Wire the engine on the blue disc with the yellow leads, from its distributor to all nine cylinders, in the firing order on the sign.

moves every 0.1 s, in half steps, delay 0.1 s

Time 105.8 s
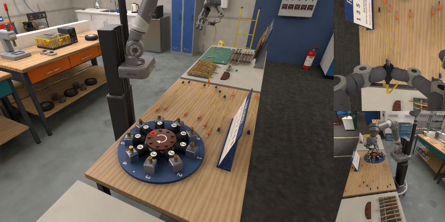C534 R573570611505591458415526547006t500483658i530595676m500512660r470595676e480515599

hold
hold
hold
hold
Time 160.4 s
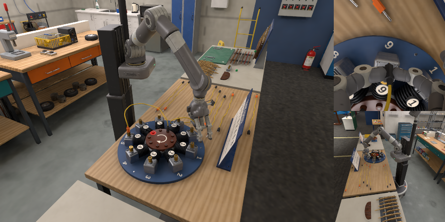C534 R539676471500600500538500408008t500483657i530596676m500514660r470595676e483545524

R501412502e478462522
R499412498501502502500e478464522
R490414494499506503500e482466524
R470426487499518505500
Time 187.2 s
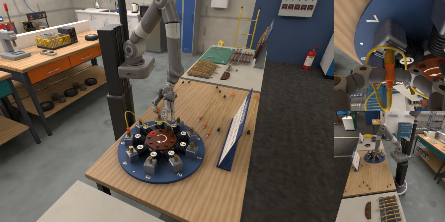C534 R484680502463584460568495427008t500484656i530606671m500515659r470596676e495529558

Ri500493504
R499502498499500503500
Ri500495503r500499500
hold
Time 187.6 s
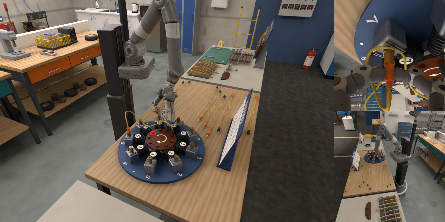C534 R484679502462584460568496427008t500483657i530601674m500514660r470595677e494528558

hold
Rt500524484i500499500
R498502501t500518492i500505497m500470482r500506497
Rt500497508i500514492m500495504r500519490
Rt500477514i500516490m500524514r500520489
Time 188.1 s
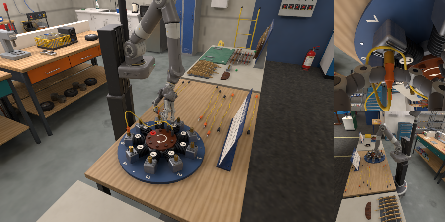C534 R484679502462583460568496427008t500484658i530601674m500514660r470597675e494528558

Rt500470514i500515490m500531514r500520487
Rt500469509m500533510r500514489
Rt500476503i500507494m500515503r500510491
Rt500485499i500505496m500503500r500506495
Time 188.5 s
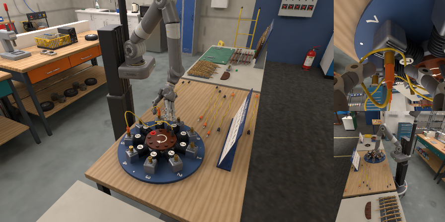C534 R484680502462583460568496427065t500457672i530617664m500545676r470621660e495529558

Rt500494495i500505496
hold
R500500500t500502497i500505496
R506492506t500502499i500504496
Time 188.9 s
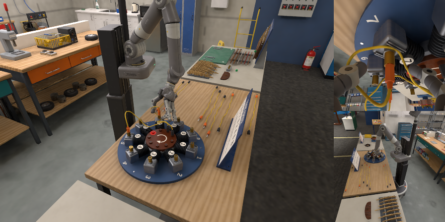C534 R484680502462583460568496427073t500449669i530621660m500545675r470625657e495529558

R511480512t500503500
R516464516510500501500t500503501
R518452520523500503500t500503502
R518446520528500505500t500503502
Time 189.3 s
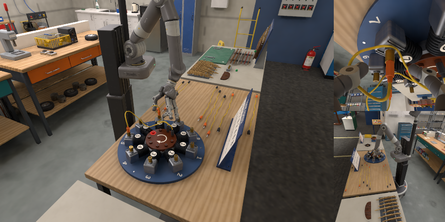C534 R487674505461585464568500427069t500452669i530624657m500545675r470625657e487523559

R510444517533502504500t500502503
R480438505538504501500t500500502
R447434489540506498500t500499502
R429432481542508497500
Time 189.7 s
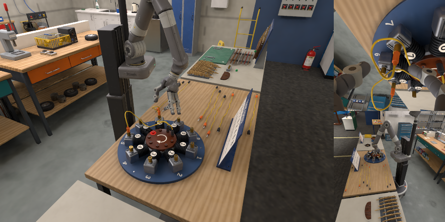C534 R485661508459590487567520428068t500454672i530624657m500545675r470625657e472517558

R421430479544512496500
R415426477545514495500
R413416481544514496500
R415404489537514497500
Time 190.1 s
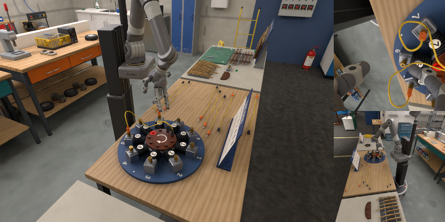C534 R467645504463591520563540433069t500453673i530624657m500545675r470625657e460515555

R431390505525510499500
R451380519513506502500t500504495m500495493
R466374524506502503500t500510489m500488485
R488386528504500502500t500512486m500488487
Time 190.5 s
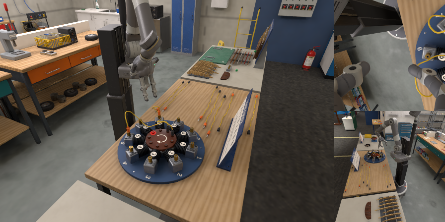C534 R454620506467587535560549436063t500455671i530624657m500541671r470625657e451510566

R541440539499498498500t500510489m500490492
R589496555496494498500m500491498
R611530561495492496500t500503497m500494499
R611542561494494494500t500502500m500494499
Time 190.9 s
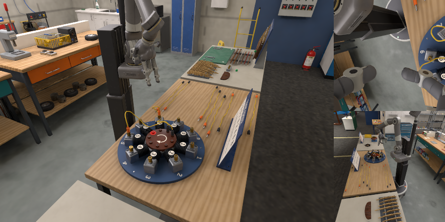C534 R466611516467589532563546437036t500468657i530624657m500528661r470625657e450508575

R606546559493494492500t500504502
R606546559493494492500t500507502m500497500
R608548560493494492500t500508498i500497503m500491496r500498502
R610548559494494490500t500503500i500501500m500499500r500499500
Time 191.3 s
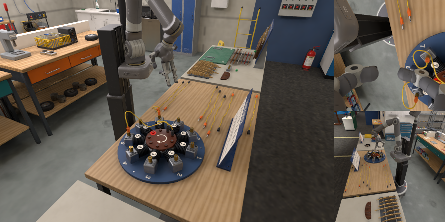C534 R490621530469592526568540438027t500472658i530624657m500523660r470625657e455509575

R608546560494494490500t500504497i500498502m500491496r500499501
R606546564494494490500t500511495i500495504m500482491r500497503
R605548566494494490500t500500501i500501499m500503502r500504496e540510482
R604548569494494490500r500503497
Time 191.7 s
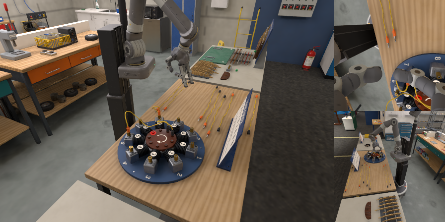C534 R513631543473594520573534441006t500480655i530619662m500509654r470621660e464511572

R600548569494494490500i500505496
R598548575493494488500i500505496m500506502
R597548580493492488500i500503498
R592548583496492489500
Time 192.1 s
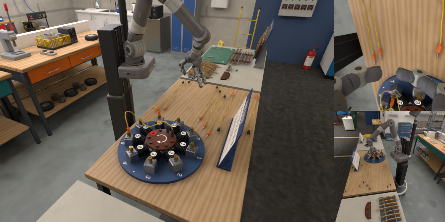C534 R535642559478597514578526443023t500476658i530623658m500522660r470624657e477515569

R590548584496494489500
R588546588494494490500
R584546590493494488500
R582548594495494487500
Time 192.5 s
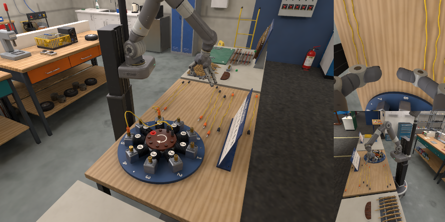C534 R555653578483598509582519447024t500475658i530624657m500522660r470625657e492522572

R578548596496492489500
R576548597496492489500
R576548600496494489500e562546540
R574546601496494489500e561550546
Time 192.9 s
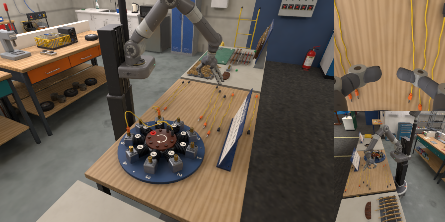C534 R571663600489599505586512451024t500475658i530625657m500522660r470625657e507532581

R573546599496494489500e557554555
R573548599496492489500e555558560
R573550599496492489500e553564564
R574552596496494489500e547570565
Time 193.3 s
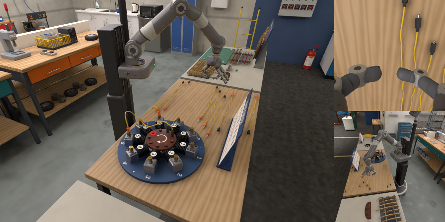C534 R587674622496600501589505455024t500475658i530625657m500522660r470625657e520545594

R570558586496494489500
R562564573497494490500
R547564549
R533554525499498494500
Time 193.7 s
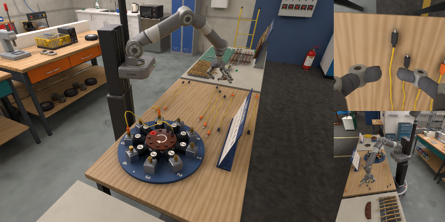C534 R601687640500600498591499459024t500475658i530625657m500522660r470625657e529563606

R517530509
R505508501
hold
hold
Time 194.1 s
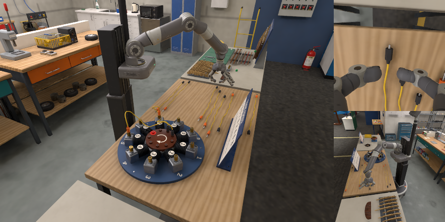C534 R604692642503600498591497459024t500475658i530625657m500522660r470625657e530566608

hold
R502502499
R504512502502502499500
R506528506
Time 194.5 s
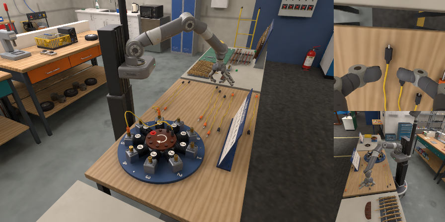C534 R605693642503600499591496459024t500475658i530625657m500522660r470625657e530567608

R506542510500504500500
R507548512500504500500
R505544509
R504534502502502499500
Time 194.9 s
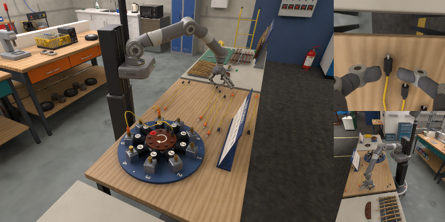C534 R606703645503600499590497457024t500475658i530625657m500522660r470625657e533575610

R503522501
R500514500
R500506500
hold
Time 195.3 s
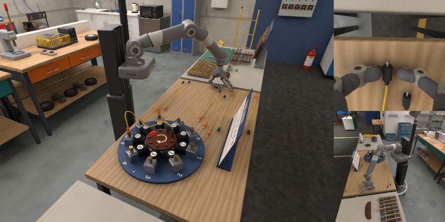C534 R606707645503600499590497456024t500475658i530625657m500522660r470625657e533578610

hold
Rt500506500m500495500
hold
Rm500495500
Rt500504500m500495500
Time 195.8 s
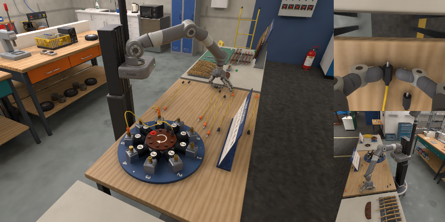C534 R606707645503600499590497456016t500479658i530625657m500518660r470625657e533578610

Rt500503500m500495500
Rt500498499m500499499
Rt500500498i500498502m500496497r500498502
Rt500501498i500494505r500493506
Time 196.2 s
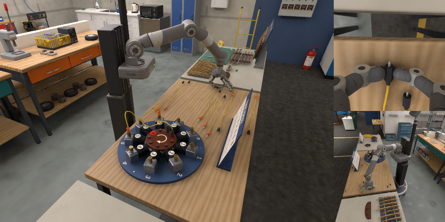C534 R606707645503600499590497456013t500480658i530624657m500516660r470624657e533578610

Rt500503499i500493506m500495498
Ri500492506m500497499r500493506
Ri500492506r500494505
Rt500503499i500493505m500496499
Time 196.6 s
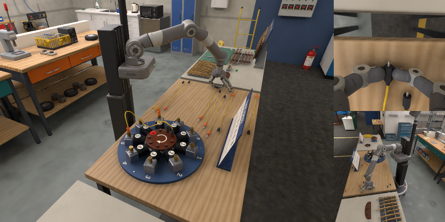C534 R606707645503600499590497456010t500481657i530615664m500515659r470617664e533578610

Rr500499501
R500496500r500501499
R500492500
R499462498
